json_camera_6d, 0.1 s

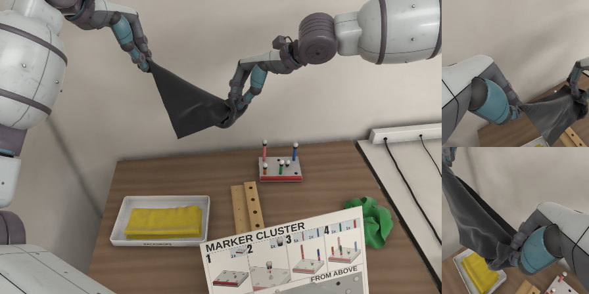R 47 -118 837, -40 83 39, -49 -56 67, 0, tips 22 51 150, 29 70 154, 6 69 153. L -181 -206 749, 40 71 58, -13 67 -73, 0, tips 19 -46 154, 27 -63 155, 6 -58 153. Base. Camera 931, -6 -74 -66
{"right": {"position": [0.047, -0.118, 0.837], "rotation": [-0.772, -0.076, -0.631, -0.493, -0.555, 0.670], "gripper": 0.000, "thumb": [0.022, 0.051, 0.150], "index": [0.029, 0.070, 0.154], "middle": [0.006, 0.069, 0.153]}, "left": {"position": [-0.181, -0.206, 0.749], "rotation": [0.909, -0.216, -0.357, -0.130, 0.667, -0.734], "gripper": 0.000, "thumb": [0.019, -0.046, 0.154], "index": [0.027, -0.063, 0.155], "middle": [0.006, -0.058, 0.153]}, "base": [0.000, 0.000, 0.000]}

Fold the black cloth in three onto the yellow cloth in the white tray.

{"right": {"position": [0.048, -0.118, 0.837], "rotation": [-0.772, -0.075, -0.631, -0.493, -0.555, 0.670], "gripper": 0.000, "thumb": [0.024, 0.066, 0.145], "index": [0.029, 0.057, 0.149], "middle": [0.006, 0.065, 0.151]}, "left": {"position": [-0.180, -0.206, 0.750], "rotation": [0.909, -0.216, -0.357, -0.130, 0.667, -0.734], "gripper": 0.000, "thumb": [0.024, -0.074, 0.144], "index": [0.028, -0.045, 0.147], "middle": [0.007, -0.053, 0.150]}, "base": [0.000, 0.000, 0.000]}
